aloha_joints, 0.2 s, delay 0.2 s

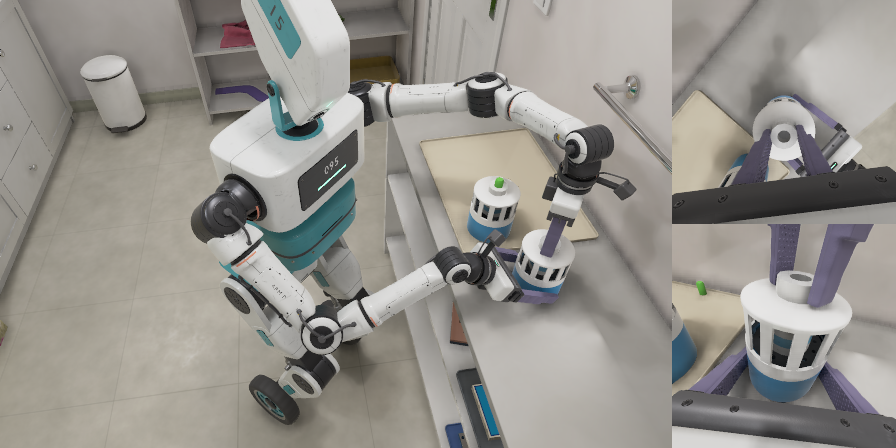R joints 47 1 -53 83 -147 51 7, 587 181 24, 53 68 -50, 79 -62 0, 107. L joints 104 21 -90 55 -82 102 -137, 587 181 147, 0 0 -100, 13 -99 0, 41. Torso joints 297. Base. Camera 685 -629 964, -45 53 -72, 79 60 -5
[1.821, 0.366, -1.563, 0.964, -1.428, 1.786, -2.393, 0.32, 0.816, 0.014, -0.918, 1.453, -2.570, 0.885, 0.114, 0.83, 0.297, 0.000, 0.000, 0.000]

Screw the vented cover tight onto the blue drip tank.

[1.820, 0.369, -1.562, 0.969, -1.429, 1.784, -2.409, 0.56, 0.825, 0.020, -0.921, 1.444, -2.532, 0.875, 0.082, 0.77, 0.297, 0.000, 0.000, 0.000]
